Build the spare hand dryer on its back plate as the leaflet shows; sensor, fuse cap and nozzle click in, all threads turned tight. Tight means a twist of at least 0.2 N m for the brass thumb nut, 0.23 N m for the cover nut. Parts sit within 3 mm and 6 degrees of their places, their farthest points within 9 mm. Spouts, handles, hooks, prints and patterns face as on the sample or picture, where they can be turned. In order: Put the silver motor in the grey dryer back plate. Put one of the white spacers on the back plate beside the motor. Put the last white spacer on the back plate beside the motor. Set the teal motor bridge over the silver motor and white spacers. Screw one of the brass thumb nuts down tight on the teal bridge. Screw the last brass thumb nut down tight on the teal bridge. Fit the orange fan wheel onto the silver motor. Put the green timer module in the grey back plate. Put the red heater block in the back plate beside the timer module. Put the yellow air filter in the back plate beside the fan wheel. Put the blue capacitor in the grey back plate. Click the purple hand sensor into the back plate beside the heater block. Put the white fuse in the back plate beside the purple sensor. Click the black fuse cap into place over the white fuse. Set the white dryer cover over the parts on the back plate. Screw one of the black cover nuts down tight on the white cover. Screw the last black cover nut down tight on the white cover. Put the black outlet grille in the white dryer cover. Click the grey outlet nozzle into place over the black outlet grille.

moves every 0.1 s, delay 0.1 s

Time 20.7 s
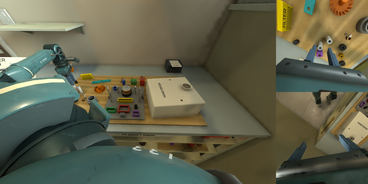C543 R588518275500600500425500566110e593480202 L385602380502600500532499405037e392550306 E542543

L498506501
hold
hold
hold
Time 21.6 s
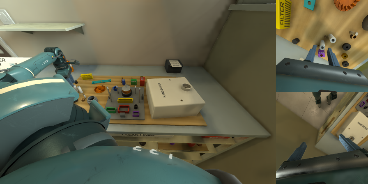C543 R588518275500600500425500566110e593479202 L384608380500600500532500405037e392551306 E542543

L500514500500500500475
L500508500
L500504500
hold
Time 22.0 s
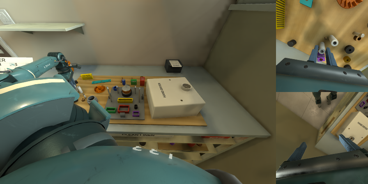C543 R588518275500600500425500566110e593479202 L384612380500600500532500405021e392551306 E542543

hold
hold
L500500500500500500493
L500500500500500500504
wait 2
L500488500
L502475500
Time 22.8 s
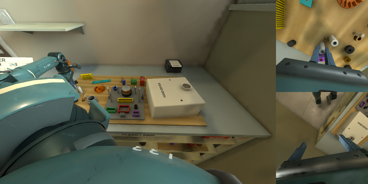C543 R588518275500600500425500566110e593479202 L384612380500600500532500405018e392551306 E542543

L507463499e499498497
L515457498e500500499
L527460497
L538469496
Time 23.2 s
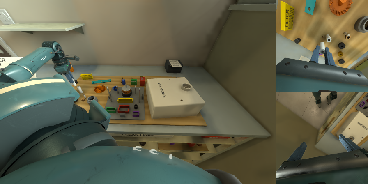C543 R588518275500600500425500566110e594479202 L390594379500600500532500405018e392550305 E542543

L546480495
L550487494
L552493494e503501506
L553496494e504501508
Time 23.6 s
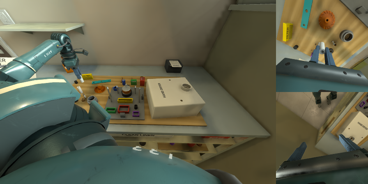C543 R588518275500600500425500566110e594479202 L407588377499600500532500405018e392549306 E542543

L553498494e505499510
L552498494
L552498494
L552498494
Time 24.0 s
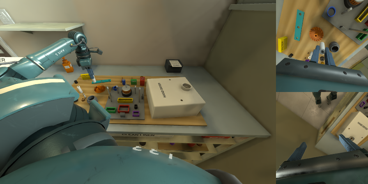C543 R588518275500600500425500566110e593479202 L432586374499600500532500405018e395547312 E542543

L553498494
L552499494500500499500
L548500495
L541500495
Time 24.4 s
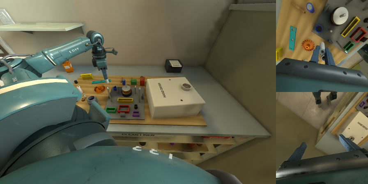C543 R588518275500600500425500566110e593479202 L454586372499600500532500405018e401544321 E542543

L531502496
L522503498
L512505499
L505506500
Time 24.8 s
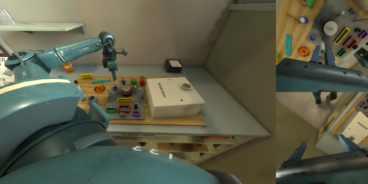C543 R588518275500600500425500566110e593479202 L464587371500600500532500405018e405542326 E542543

L500504500
hold
hold
L500500500
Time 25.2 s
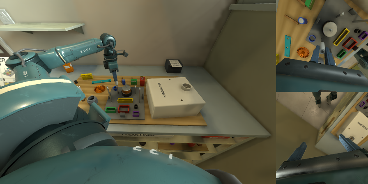C543 R588518275500600500425500566110e593479202 L464588371500600500532500405018e405542326 E542543

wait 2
L499502500
L499503500
L499505501
L499507500
L500513499
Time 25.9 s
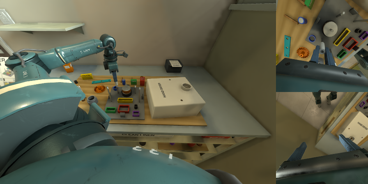C543 R588518275500600500425500566110e593479202 L464590371500600500532500405018e405542326 E542543

L500516499
L500511501
L500503502
hold
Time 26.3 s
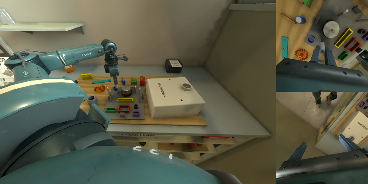C543 R588518275500600500425500566110e593479202 L464594371500600500532500405018e405542325 E542543

L501501499
L501511499
L500522500
L499529501
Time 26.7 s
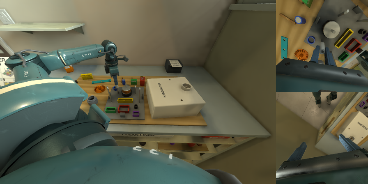C543 R588518275500600500425500566110e593479202 L464598371500600500532500405018e405542326 E542543

L500529501
L500523500
L500515500
L500508500
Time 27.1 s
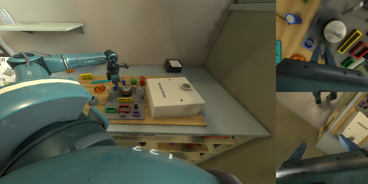C543 R588518275500600500425500566110e593479202 L464608371500600499532500405018e405543326 E542543

hold
hold
hold
L500502500500500500510
hold
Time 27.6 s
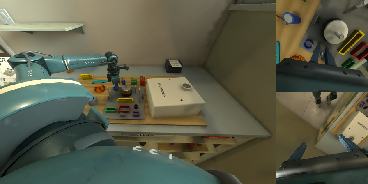C543 R588518275500600500425500566110e593479202 L464609371500600500532500405018e405543326 E542543

hold
hold
L500492500
L499480500
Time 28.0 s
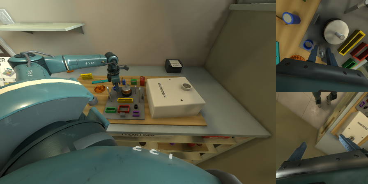C543 R588518275500600500425500566110e593479202 L464610371500600500532500405028e405543326 E542543

L491470501
L477465502
Re501500500 L461471502500500500508e483508479
L450483504
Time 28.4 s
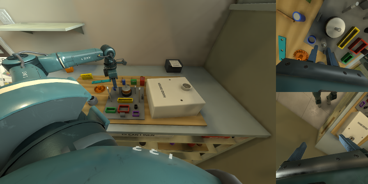C543 R588518275500600500425500566110e593479202 L457597372500600500532500405028e400544320 E542543

L445496504
L443503504
L444506505
L444507505e490509480
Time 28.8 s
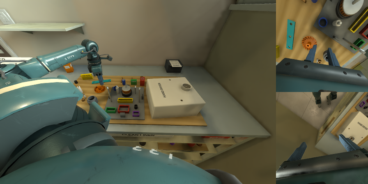C543 R588518275500600500425500566110e594480202 L435595373501600500532500405036e394547309 E542543

L444508504500500501500
L444508504
L446508504
L449508504
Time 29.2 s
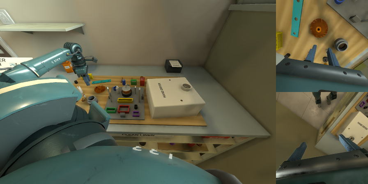C543 R588518275500600500425500566110e594480202 L411599375500600500532500405036e391550303 E542543

L458508504e498501495
L470507503e500504500
L482507502
L491507501
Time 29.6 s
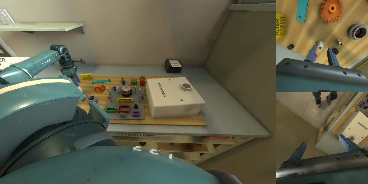C543 R588518275500600500425500566110e594480202 L396602376500600500532500405036e390550301 E542543

L497506500
L499504500
L500501500
hold
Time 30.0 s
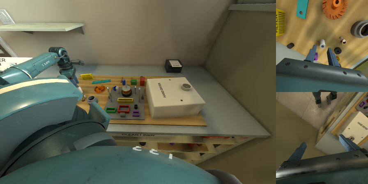C543 R588518275500600500425500566110e594480202 L393604376500600500532500405036e390550301 E542543

hold
hold
L502510500
L503518499
L502519500
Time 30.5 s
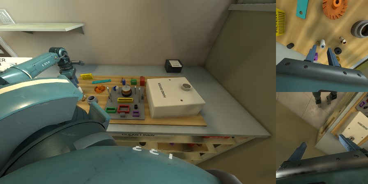C543 R588518275500600500425500566110e594480202 L394606376500600500532500405036e390550301 E542543

L500515500500500500475
L500509500
hold
hold
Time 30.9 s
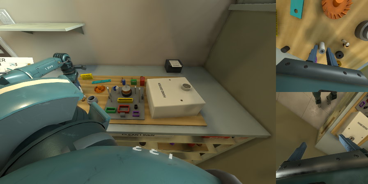C543 R588518275500600500425500566110e594480202 L394612376500600500532500405020e390551301 E542543

hold
hold
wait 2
L505490500
L512479499
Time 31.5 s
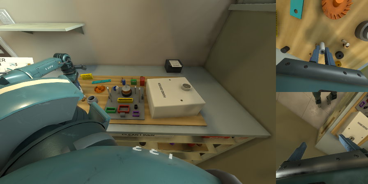C543 R588518275500600500425500566110e594480202 L395611376500600500532500405018e390550301 E542543

L527473498e500499500
L540474497e502500505
L549477497e504501509
L551481497
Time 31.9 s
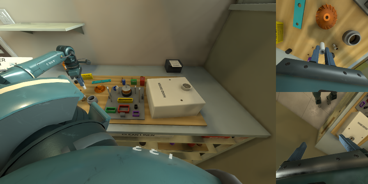C543 R588518275500600500425500566110e594480202 L407601375499600500532500405018e390550302 E542543

L552484497
L553485496
L553486496
L552487496500500499500
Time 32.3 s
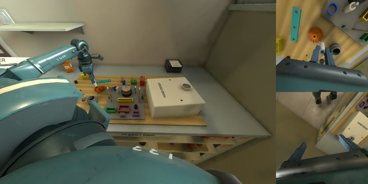C543 R588518275500600500425500566110e594480202 L429594374499600500532500405018e393548308 E542543

L553486497
L553486497
L553486497
L553486496
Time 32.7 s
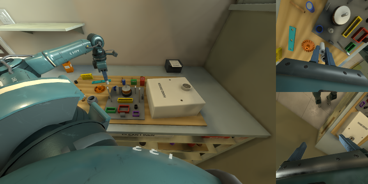C543 R588518275500600500425500566110e594480202 L454587373499600500532500405018e401543321 E542543

L553486496
L553486496
L553488496
L553492497500500499500e535486525
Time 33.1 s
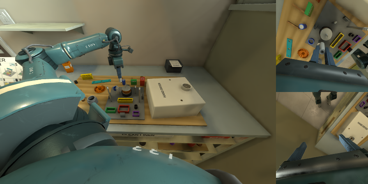C543 R588518275500600500425500566110e594480202 L477581371499600500532500405018e414539333 E542543

L549500497e533485521
L542507497e529492517
L528514498e520498511
L514517499
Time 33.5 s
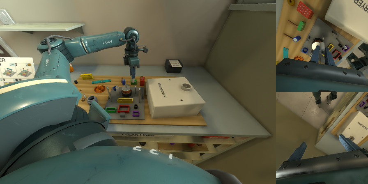C543 R588518275500600500425500566110e593480202 L494584370499600500532500405018e426535341 E542543

L505514500
L501510500
hold
hold
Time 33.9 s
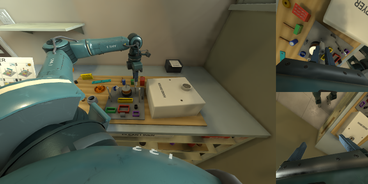C543 R588518275500600500425500566110e594480202 L496588370500600500532500405018e426536341 E542543

L500500500
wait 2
L499502501
L498503502
L498505502
L499507501
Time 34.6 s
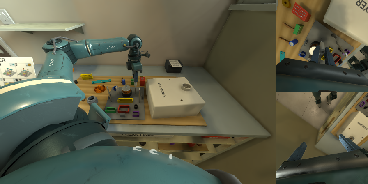C543 R588518275500600500425500566110e594480202 L495589371500600500532500405018e426536341 E542543

L500513499
L500516498
L500511500
L500504502
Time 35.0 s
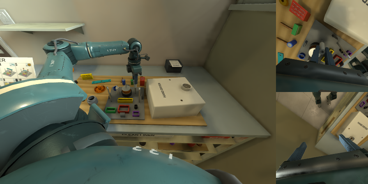C543 R588518275500600500425500566110e594480202 L495594370500600500532500405018e426537341 E542543

L500500501
L501501498
L501511499
L500522500
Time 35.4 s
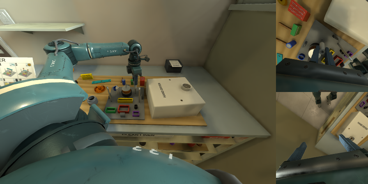C543 R588518275500600500425500566110e594480202 L495595371500600501532501405018e426538342 E542543

L500529501
L500529500
L499523500
L499515500
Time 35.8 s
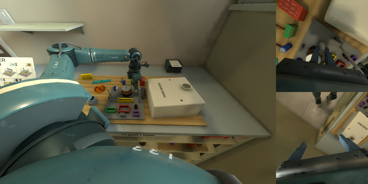C543 R588518275500600500425500566110e594480202 L495607371500600500532500405018e427541342 E542543

L500507500
hold
hold
L500503500
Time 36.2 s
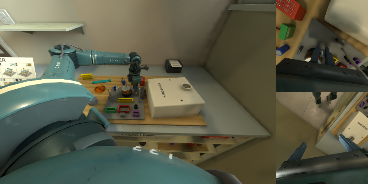C543 R588518275500600500425500566110e594480202 L495609371500600500532500405018e427541342 E542543

L500503500499500500510
hold
L500502500
hold
L500497500
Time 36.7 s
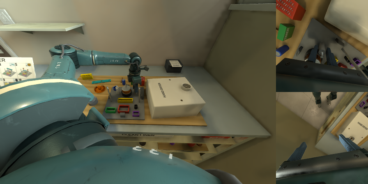C543 R588518275500600500425500566110e594480202 L495610371500600499532499405028e427541342 E542543

L500487500
L498475501
L491463505500501500500
L482459509500502500521
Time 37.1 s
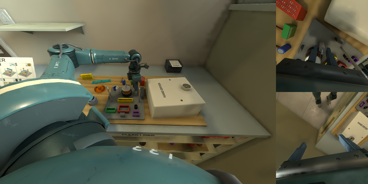C543 R588518275500600500425500566110e594480202 L494603371500600500532500405028e425539341 E542543

L469468517500502500500
L459483522500502500500
L453497525500502501500
L453506526500502501500
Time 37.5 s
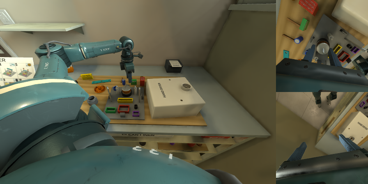C543 R588518275500600500425500566110e594480202 L480591378500600500529500404049e417539336 E542543

L453511526500502500500
L453513526500502500500
L453512526501502501500
L453513526501502501500
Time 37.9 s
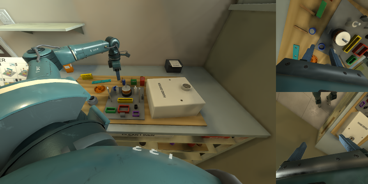C543 R588518275500600500425500566110e594480202 L460596389500600499526499404049e412541332 E542543

L454513525500502500500
L454513525500502500500
L454514525500502500500
L455516525501502501500
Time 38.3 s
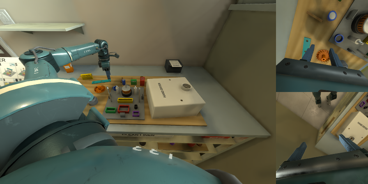C543 R588518275500600500425500566110e594480202 L443601399500600499524499403049e411542331 E542543

Re500500501 L459518523501502501500e511499508
L465519519500502500500
L476517514500502500500
L485517508
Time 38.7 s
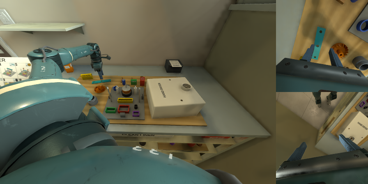C543 R588518275500600500425500566110e594480202 L425608408500600499521499402049e415542335 E542543

L494513504
L498509501
L500505500
hold
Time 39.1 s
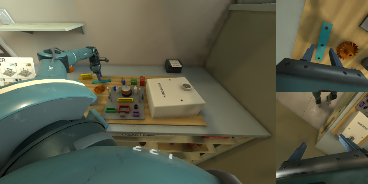C543 R588518275500600500425500566110e594480202 L421614410500600499520499402049e418543337 E542543

hold
hold
hold
L501508500
L502515500
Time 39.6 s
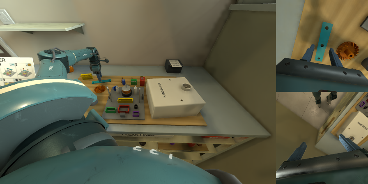C543 R588518275500600500425500566110e594480202 L421615410500600500520500402049e419544337 E542543

L501517500
L500513500500500500474
L500507500
L500503500
